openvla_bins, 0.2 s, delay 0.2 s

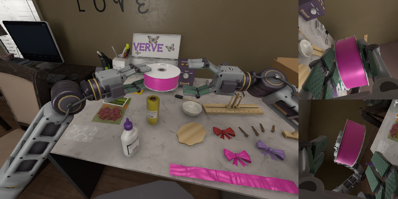R 133 -72 423, -99 -10 13, 0 80 60, 86. L -21 -81 435, 83 -33 46, 1 -80 -59, 46. Camera 512, 0 -80 -60

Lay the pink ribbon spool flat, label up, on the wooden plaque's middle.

128 128 127 128 128 128 196 127 128 129 128 128 128 69
